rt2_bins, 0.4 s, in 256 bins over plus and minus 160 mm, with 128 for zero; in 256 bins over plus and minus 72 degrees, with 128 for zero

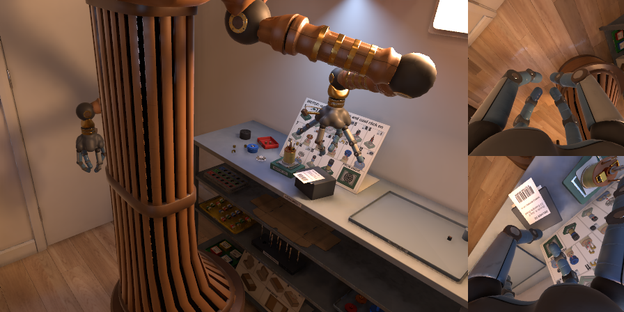R 494 -305 978, -1 0 -100, 100 -1 -1, 27, tips 0 -23 179, 146 0 158, 0 23 179, -146 0 158. L -115 558 702, 0 0 -100, 98 17 0, 30, tips 0 25 179, 24 0 179, 0 -25 179, -25 0 179. Base. Camera -652 -1023 1589, 60 66 -45, 76 -65 5

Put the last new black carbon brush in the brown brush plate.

0 140 55 111 128 128 127 220 128 128 128 128 128 128 128 128 128 128 128 128 128 128 128 128 128 128 216 128 128 128 128 128 128 128 128 128 128 128 128 128 128 128
